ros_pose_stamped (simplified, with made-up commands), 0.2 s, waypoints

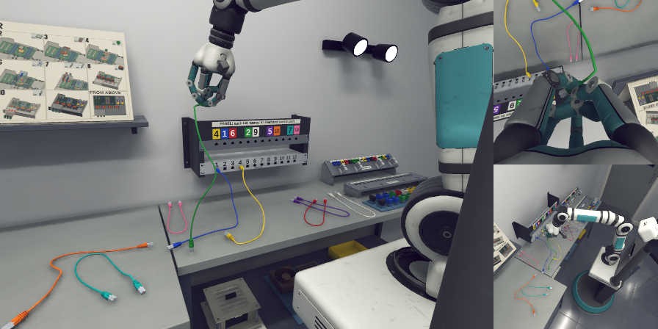R 546 256 1275, 32 18 -93, 82 44 37, 5, tips 0 -5 139, -14 5 115, 5 9 139, -8 14 140, 20 7 90. Base. Camera -142 447 1308, 87 -40 -27, -41 -91 2
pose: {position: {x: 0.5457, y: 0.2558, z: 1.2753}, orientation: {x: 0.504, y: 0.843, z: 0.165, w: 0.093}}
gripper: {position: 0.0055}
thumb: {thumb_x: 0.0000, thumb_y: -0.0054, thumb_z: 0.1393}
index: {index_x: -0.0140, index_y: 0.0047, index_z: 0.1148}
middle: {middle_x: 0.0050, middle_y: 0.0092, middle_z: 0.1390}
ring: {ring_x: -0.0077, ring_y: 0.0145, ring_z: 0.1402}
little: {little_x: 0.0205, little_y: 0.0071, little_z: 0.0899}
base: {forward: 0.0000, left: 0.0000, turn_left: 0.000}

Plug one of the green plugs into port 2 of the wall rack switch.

pose: {position: {x: 0.5554, y: 0.2259, z: 1.2502}, orientation: {x: 0.463, y: 0.869, z: 0.141, w: 0.100}}
gripper: {position: 0.0000}
thumb: {thumb_x: 0.0000, thumb_y: 0.0101, thumb_z: 0.1259}
index: {index_x: -0.0183, index_y: 0.0058, index_z: 0.1072}
middle: {middle_x: 0.0005, middle_y: -0.0015, middle_z: 0.1311}
ring: {ring_x: -0.0040, ring_y: 0.0016, ring_z: 0.1331}
little: {little_x: 0.0199, little_y: 0.0066, little_z: 0.0936}
